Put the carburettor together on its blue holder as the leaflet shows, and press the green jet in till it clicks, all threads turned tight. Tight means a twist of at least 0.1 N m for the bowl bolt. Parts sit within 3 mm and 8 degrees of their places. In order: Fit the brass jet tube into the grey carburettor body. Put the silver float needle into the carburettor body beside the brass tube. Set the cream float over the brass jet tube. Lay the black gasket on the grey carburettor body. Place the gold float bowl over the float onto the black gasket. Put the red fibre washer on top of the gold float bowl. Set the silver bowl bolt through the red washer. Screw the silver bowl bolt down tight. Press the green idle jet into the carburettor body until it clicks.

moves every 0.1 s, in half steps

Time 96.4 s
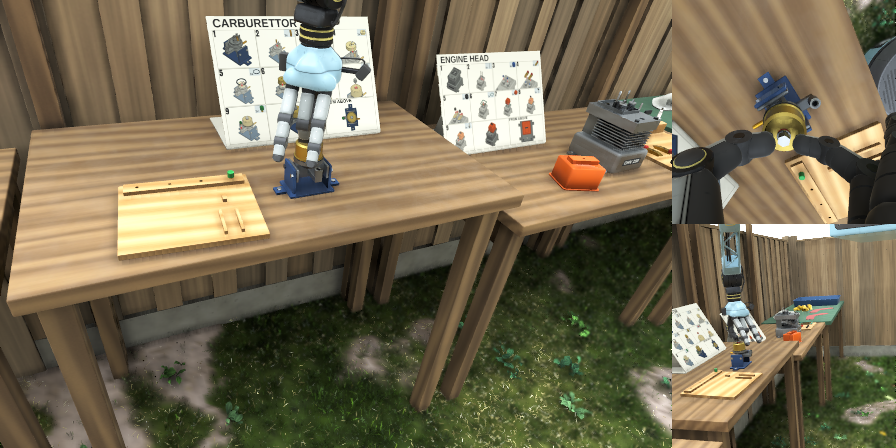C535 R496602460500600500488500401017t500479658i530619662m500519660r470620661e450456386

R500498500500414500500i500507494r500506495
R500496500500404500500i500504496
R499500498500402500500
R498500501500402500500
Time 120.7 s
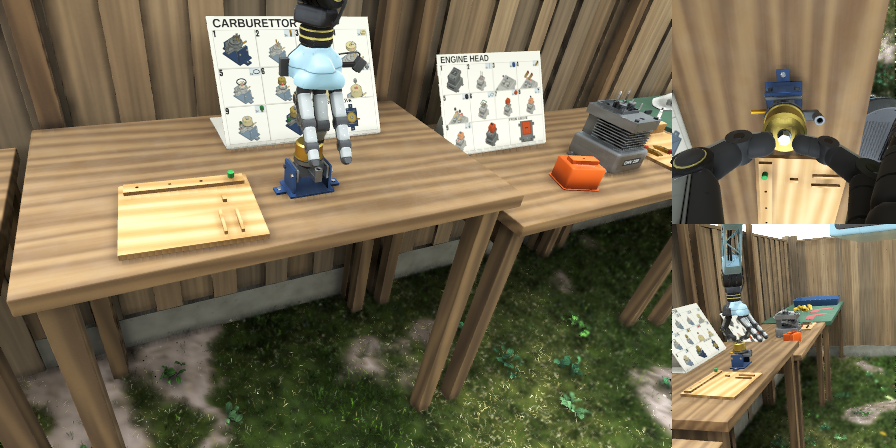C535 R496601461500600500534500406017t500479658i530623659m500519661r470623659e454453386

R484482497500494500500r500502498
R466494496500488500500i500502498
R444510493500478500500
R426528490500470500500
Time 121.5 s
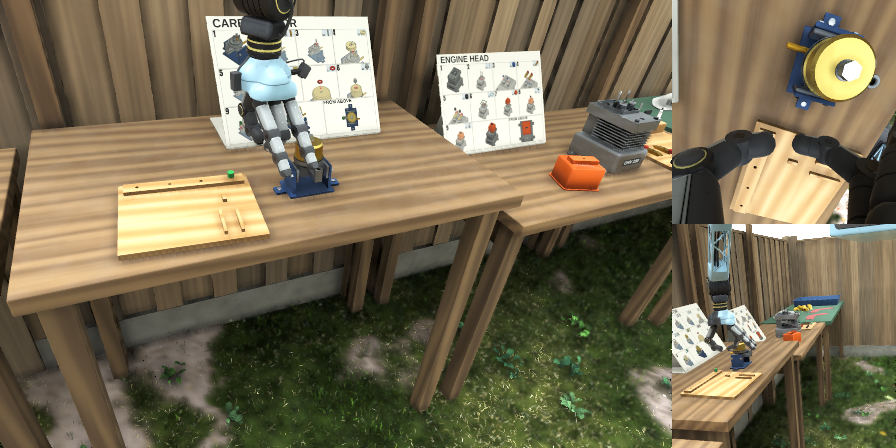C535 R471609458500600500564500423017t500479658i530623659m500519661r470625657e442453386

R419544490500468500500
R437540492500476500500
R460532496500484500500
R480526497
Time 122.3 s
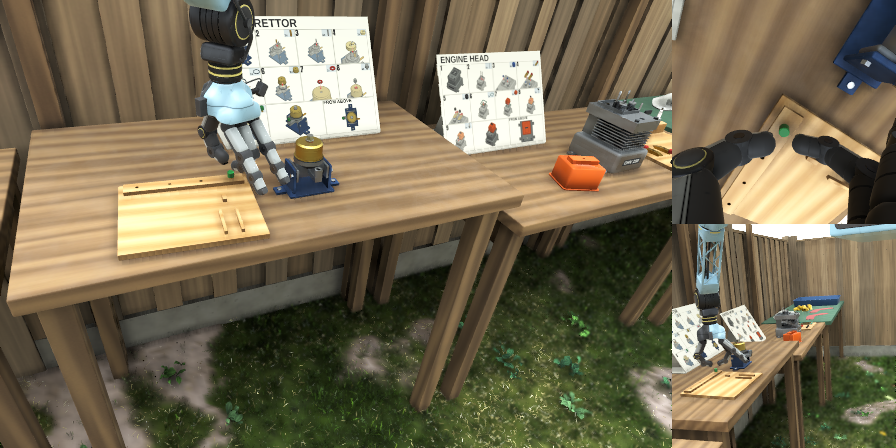C535 R456620455500600500578500437017t500479658i530623659m500519661r470625657e436460385

R500508500500498500500
R502518499
R502518499
R502512499
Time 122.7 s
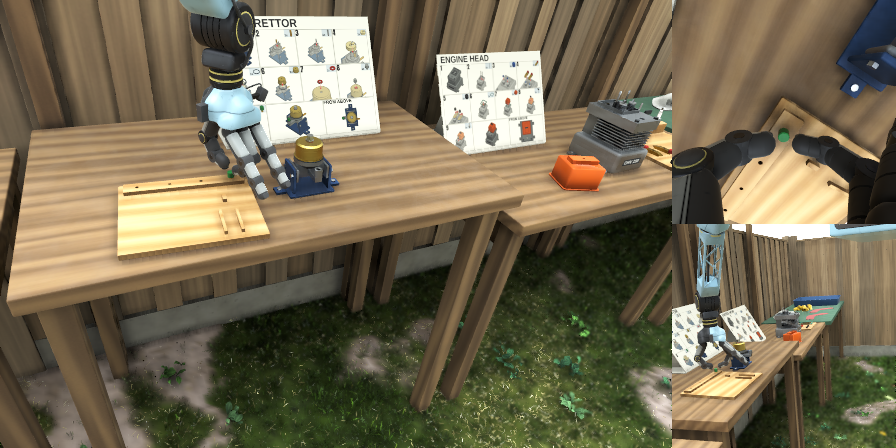C535 R457622456500600500578500438017t500479658i530623659m500519661r470625657e436462385

R500506500
R499506498
hold
hold
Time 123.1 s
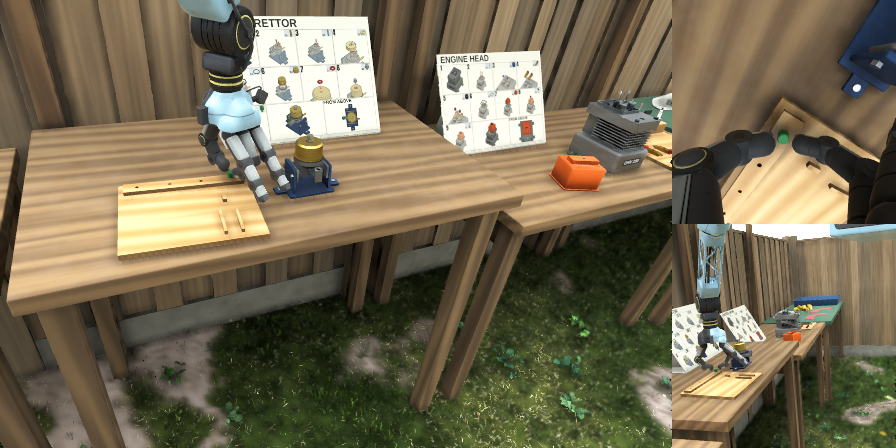C535 R457623455500600500578500438017t500479658i530623659m500519661r470625657e436464385

Rt500502500i500502498m500498500
Rt500505500m500494500
hold
Rt500504500m500494500
Rt500504500m500494500
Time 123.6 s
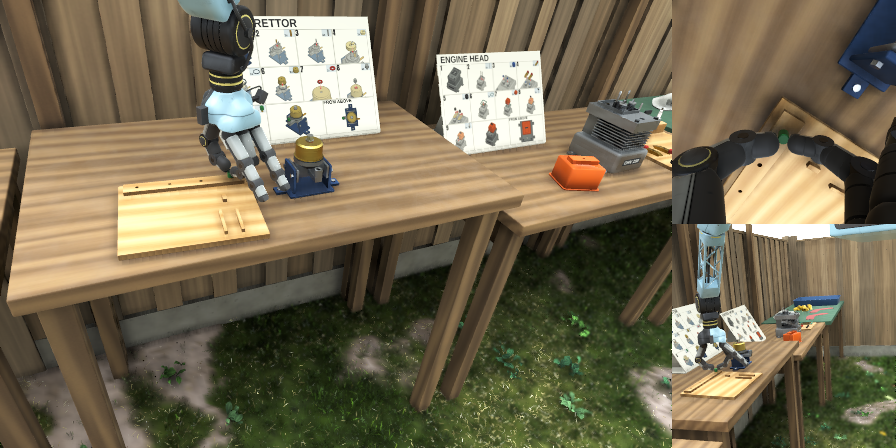C535 R457623455500600500578500438007t500483658i530622660m500513661r470625657e436463385

Rt500504500m500494500
Rt500500499m500497498r500499501
Rt500502497i500499500m500494495r500494505
Ri500495504r500493506
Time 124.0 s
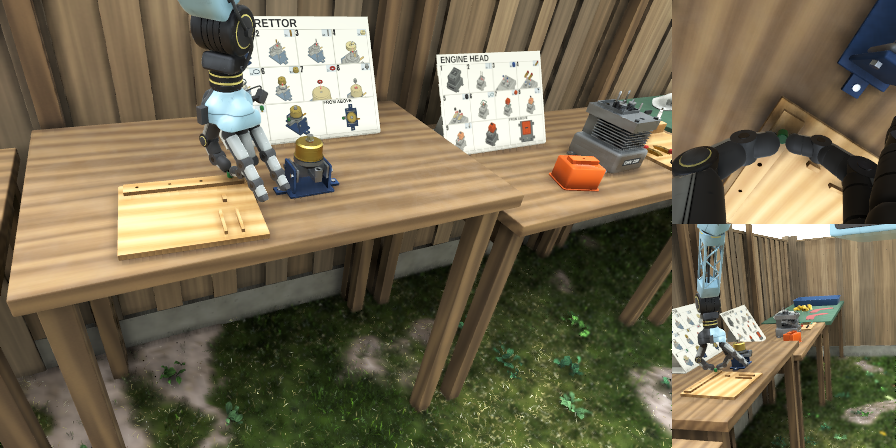C535 R457623455500600500578500438005t500483659i530621661m500512661r470623658e436463385

Rt500505498i500494505m500494497r500493506
Rt500505498i500496503r500492506
Ri500498502r500492506
Ri500498501r500492506
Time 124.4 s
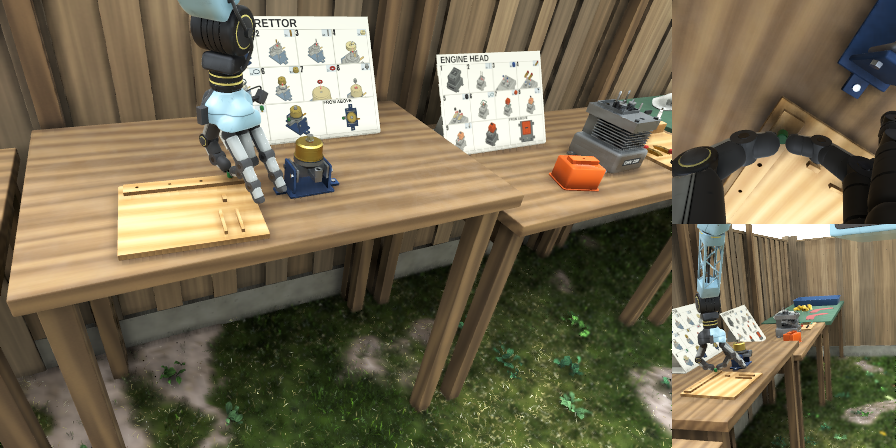C535 R457623455500600500578500438005t500483659i530613667m500512661r470615665e436463385

R500498500i500498501r500492505
R500488500
R500472500
R502446499i500504497r500496502
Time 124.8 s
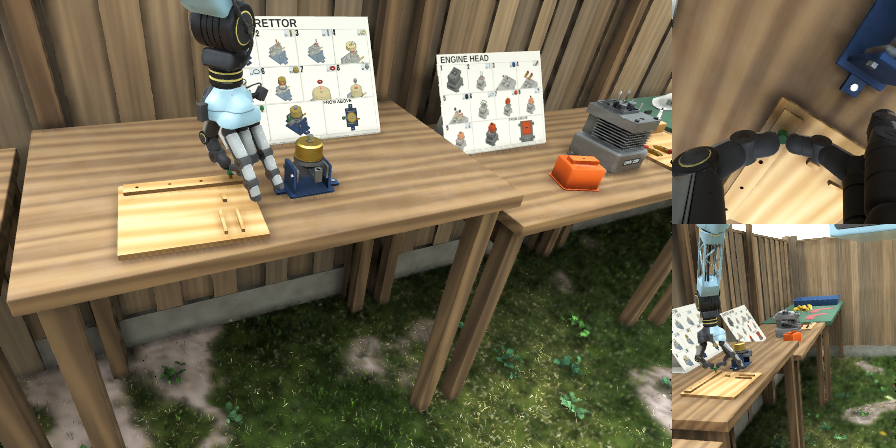C535 R456621456500600500578500438005t500483659i530606671m500512661r470605671e436461385

R506426498500498500500
R515410499500492500500r500496502
R526412495500486500500
R543428490500476500500
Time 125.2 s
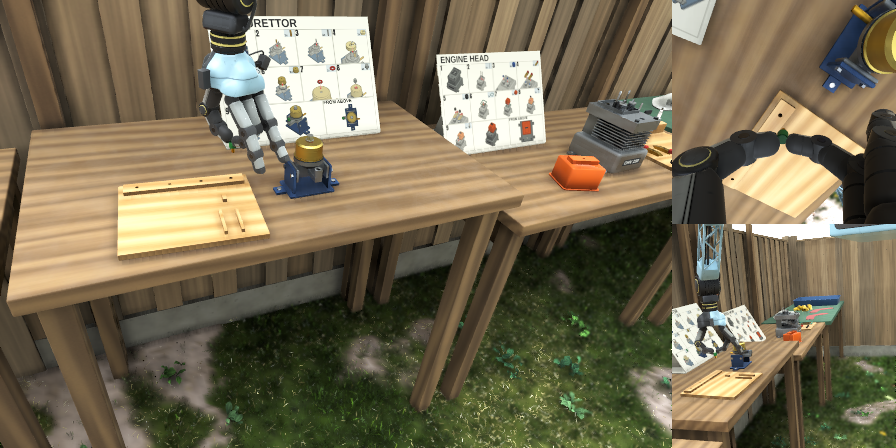C535 R458606455500600501580500440005t500483659i530606672m500512661r470602673e437445384

R558450489498468501500
R578474486498458501500
R594490484498450501500e591480502
R606498480500444500500e603484500
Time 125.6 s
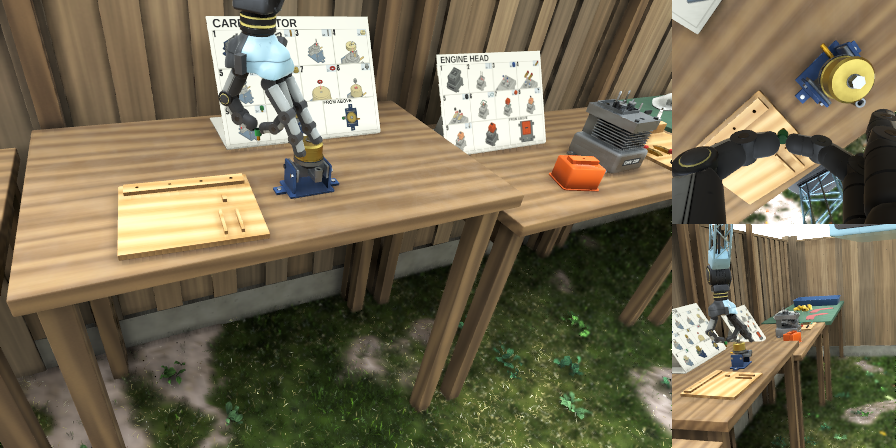C535 R474597452500600500594500467005t500483659i530606672m500512661r470601673e450437384

R610498480500442500500e604488497
R604500480500446500500e596492494
R590508483500452500500e585502494
R567524485500462500500
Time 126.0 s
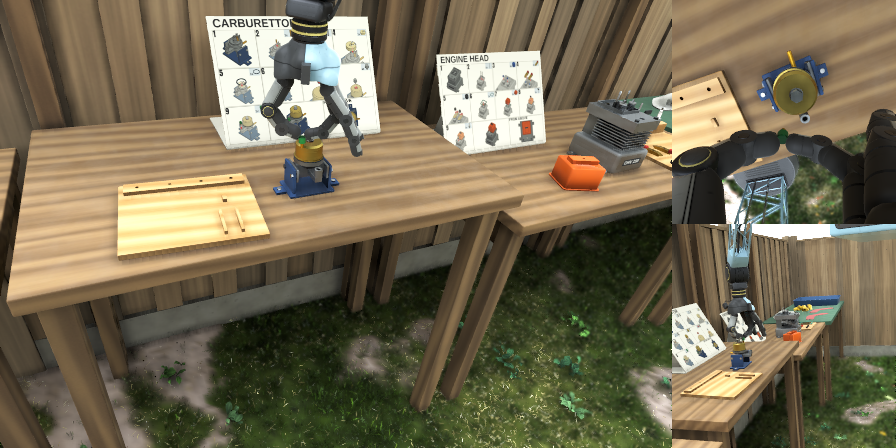C535 R495598449500600500600500505005t500483659i530606672m500512661r470601673e470436383

R548538491500474500500
R526540495500486500500
R510534498
R500518500
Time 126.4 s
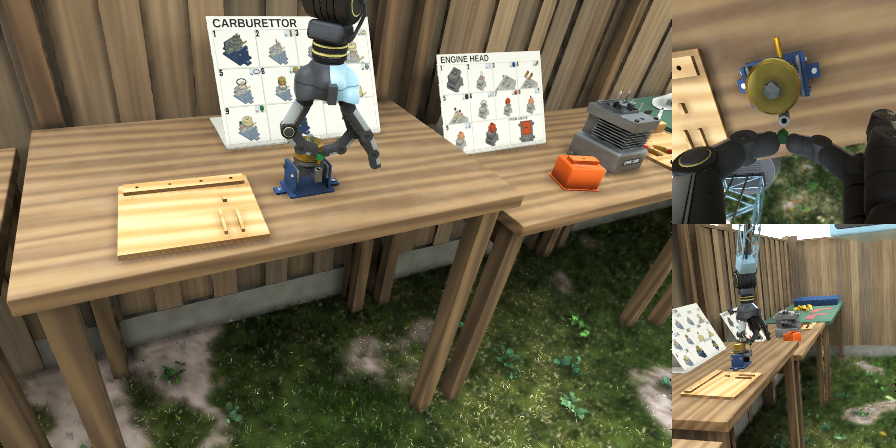C535 R502605447499600500598501518005t500483659i530606672m500512661r470601673e477442383

R498506501
hold
hold
R499502503
R500502506
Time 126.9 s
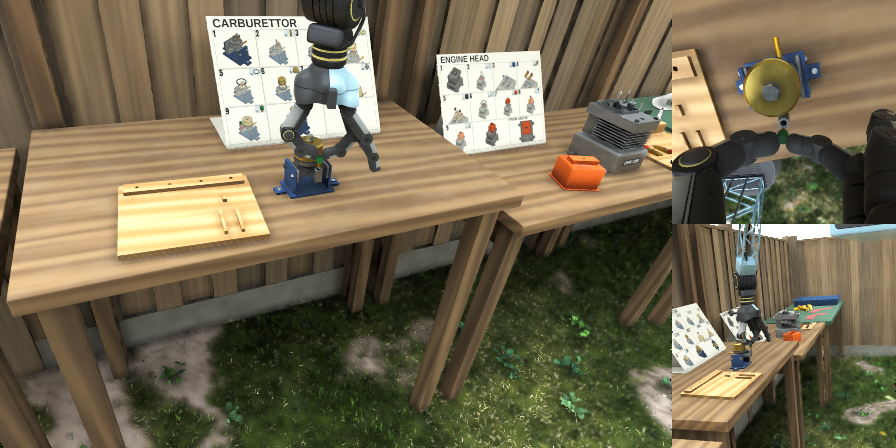C535 R502606447500600500598500518005t500483659i530606672m500512661r470601673e477443383

R501504508
R500504506
R499506503
R499506503
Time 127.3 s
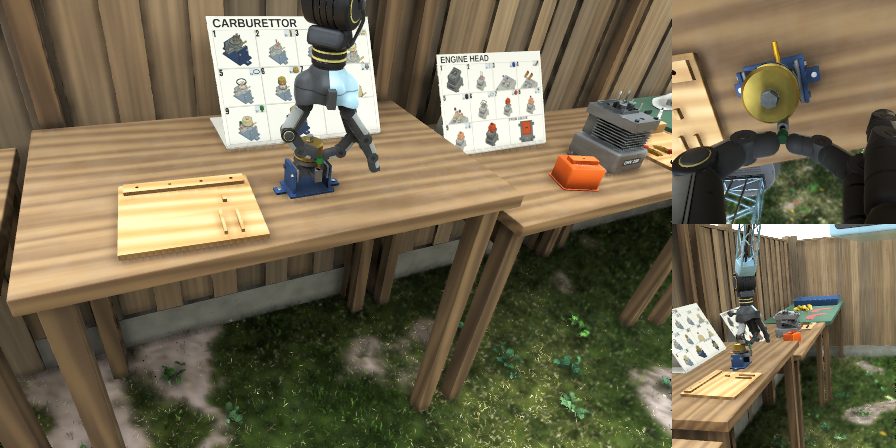C535 R502607449500600500598500518005t500483659i530606672m500512661r470601673e477445384

R500510500
R500514500
R500512500
R500508500
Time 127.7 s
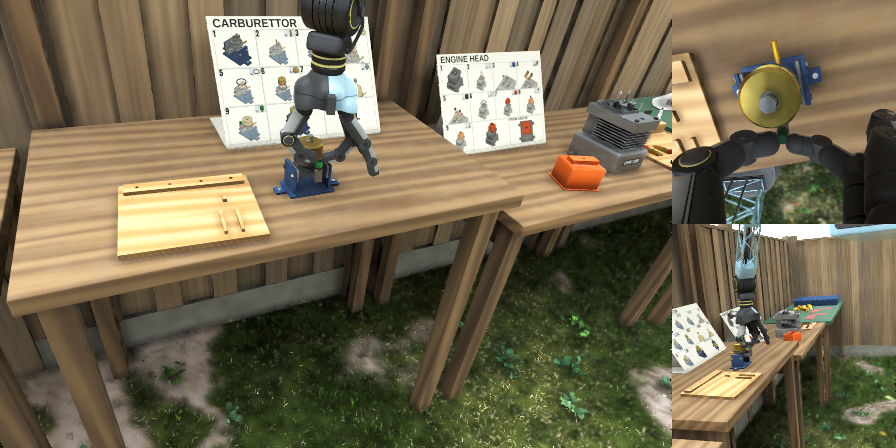C535 R502609449500600500598500518005t500483659i530606672m500512661r470601673e477447384

hold
hold
hold
R500500500t500510494i500507495m500484491r500503498
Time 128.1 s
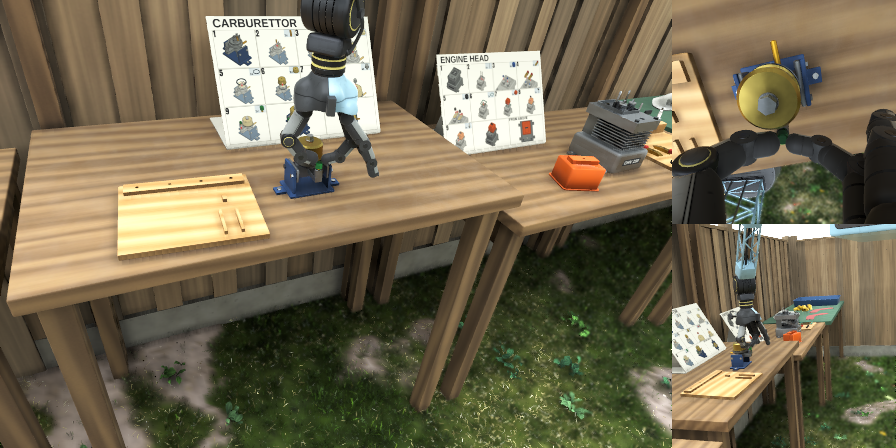C535 R502610449500600500598500518005t500483659i530606672m500512661r470601673e477447384

R500502500t500518488i500508495m500472480r500504498
R500504500t500526480i500506496m500461466r500501500
R499504498i500502498r500496502
R499506498t500527479i500498501r500494503
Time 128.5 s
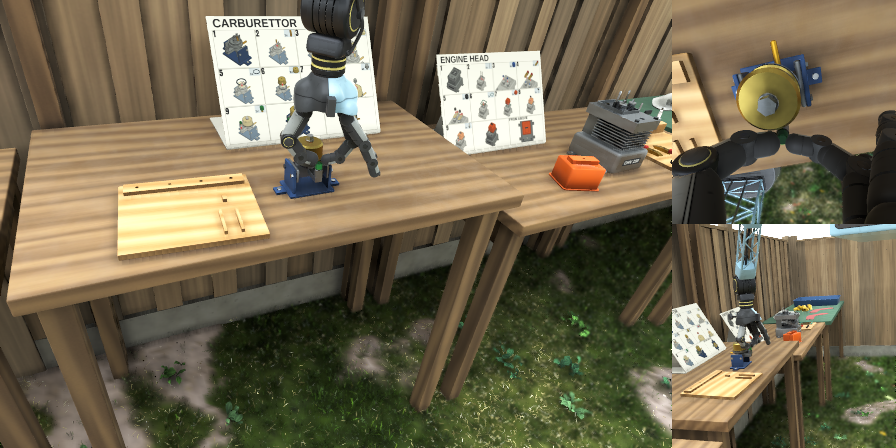C535 R502610449500600500598500518005t500483659i530611668m500512661r470603673e477448384

R500510500i500496502r500495502
R500514500i500493504r500495502
R500520500i500493504
R500524500i500493504
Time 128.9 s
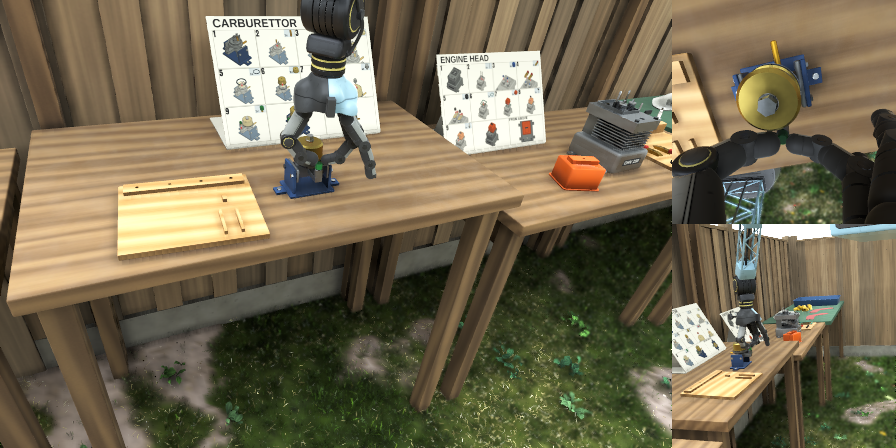C535 R502611449499600500598500518005t500484658i530604672m500512661r470596675e477448384

R499528498t500526481i500494503m500460466
R499532498
R500532500t500526481i500496502r500499501
hold
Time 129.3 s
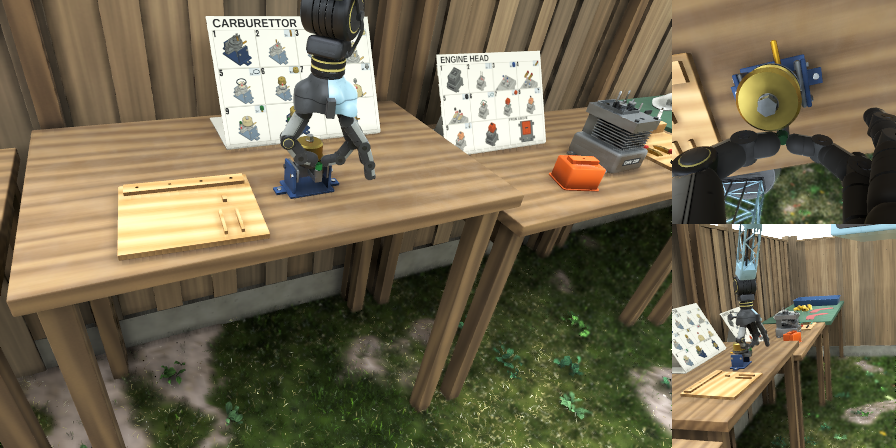C535 R502611449499600501598500518005t500483658i530598675m500513660r470595676e477449384

R500532500
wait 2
R500524500t500524484i500498501m500463471r500498501
R500516500t500521487i500496501m500467476r500496502
R500508500t500518489i500495502m500471481r500494502
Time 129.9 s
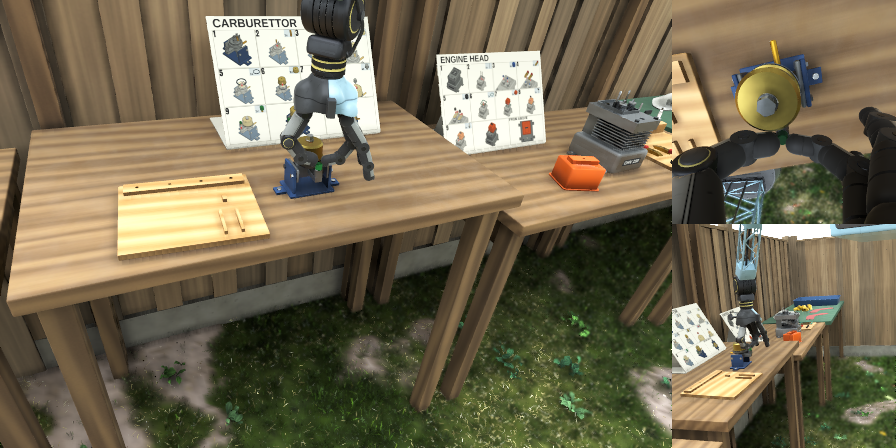C535 R502611449499600500598501518005t500483658i530593677m500512661r470592678e477448384

R499502498t500515491i500494502m500476485r500494502
R499500498t500512494i500493503m500481489r500495502
R500496500t500509496i500495502m500487493r500497501
R500494500t500507496i500500499m500489494r500502499
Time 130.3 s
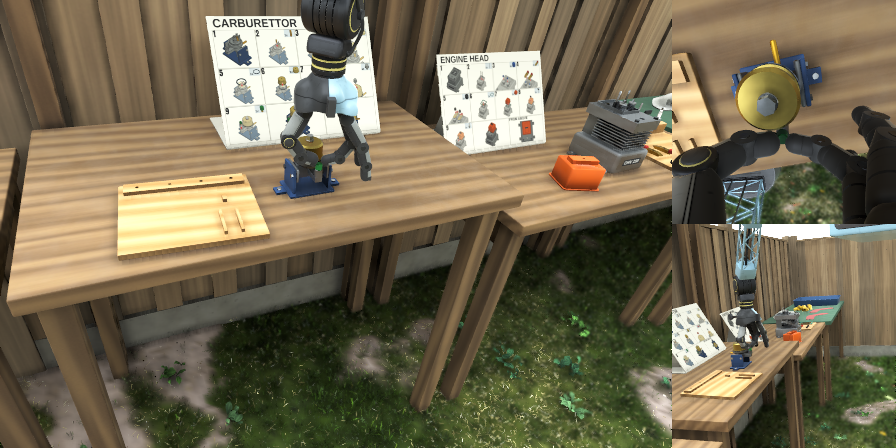C535 R502611449499600500598500518005t500483659i530587679m500512662r470587680e477448384

R500494500t500506496i500504498m500490494r500505498
Ri500506498r500506498
Rm500491495
Rt500505497i500503499r500503499
Rm500492495r500502499
Rt500504497m500494496
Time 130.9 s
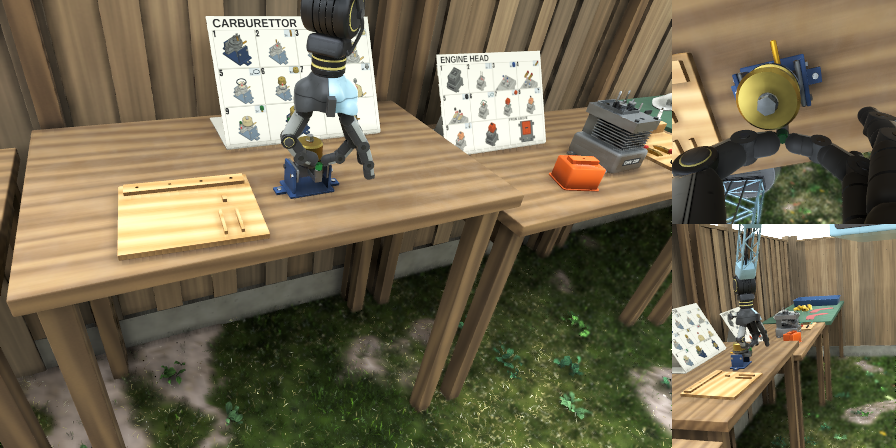C535 R502610449500600500598500518005t500483659i530594677m500512662r470594677e477447384

Rt500501499m500498499r500499500
Rt500499500i500499500m500501500
hold
Ri500502499m500502500r500502499
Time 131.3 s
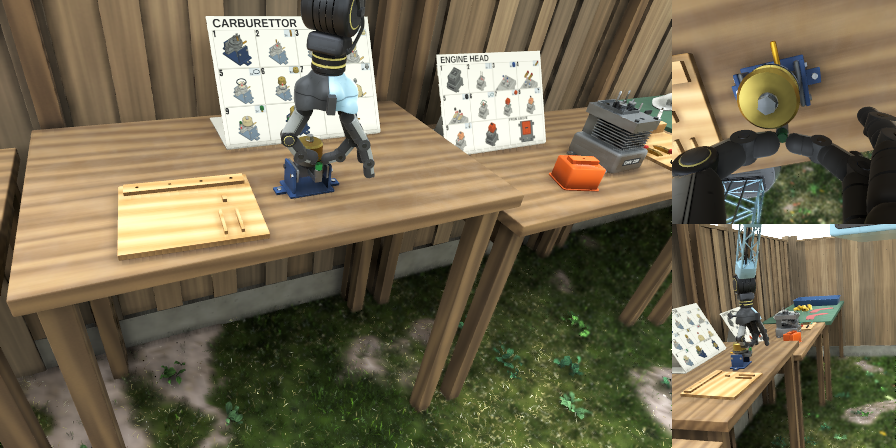C535 R502610449500600500598500518006t500483659i530593677m500512662r470593677e477447384

Rt500496499i500517492m500505499r500517491
Rt500495499i500520489m500507499r500521489
R499500498t500497499i500522486m500505499r500517490
Rr500515489
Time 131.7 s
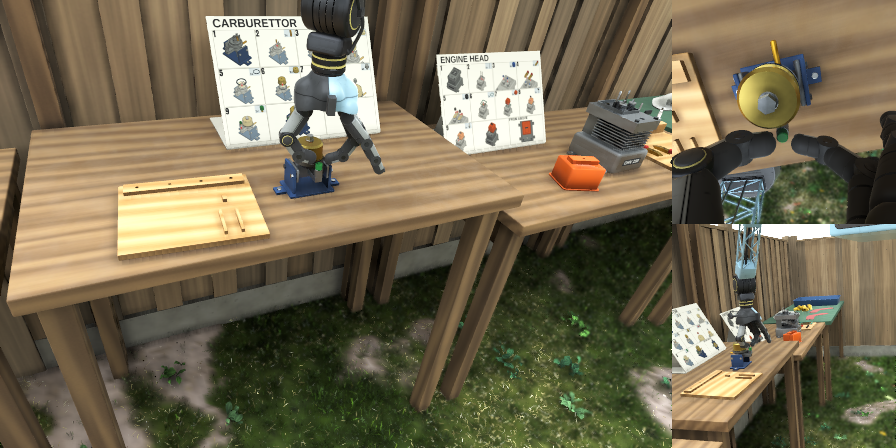C535 R502610449500600500598500518015t500479658i530613667m500518661r470612667e477447384

Ri500511491r500512491
R500498500r500509493
R500488500i500504496
R500474500r500501499
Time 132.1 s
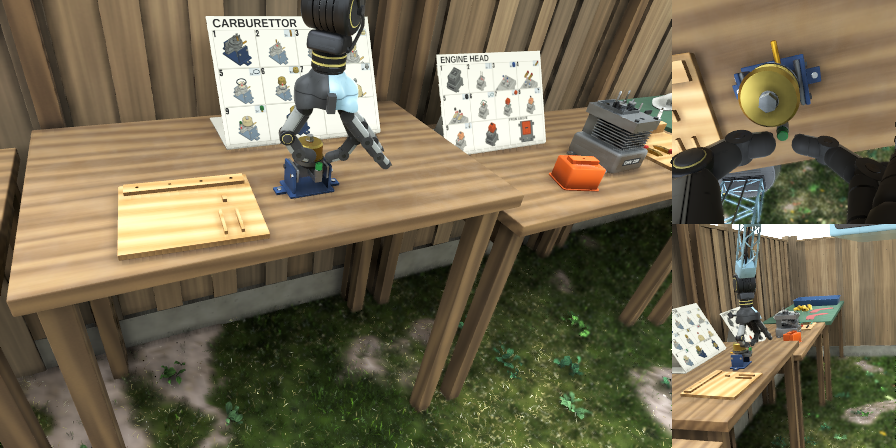C535 R502608449500600500598500518016t500479658i530623658m500519660r470622659e477446384

R499452498i500502499r500503497
R499434496
R495422481
R493422464
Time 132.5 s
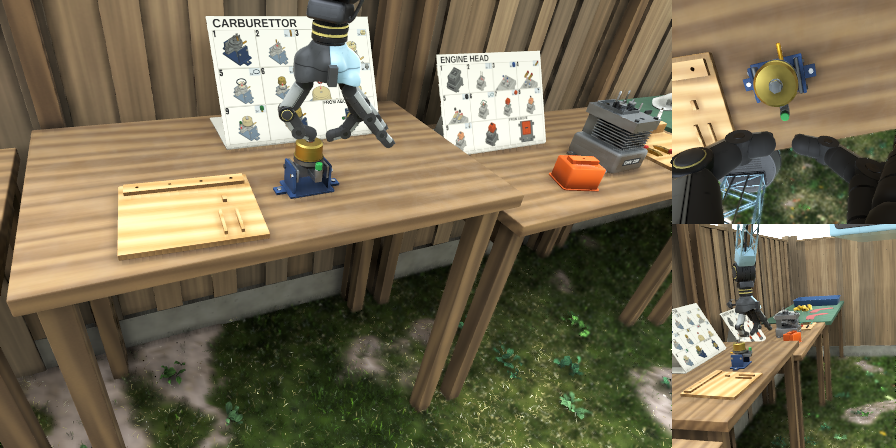C535 R501595446500600501598500518016t500479658i530625657m500519660r470622659e476435382

R491426452
R489436449
R491456459
R495474474
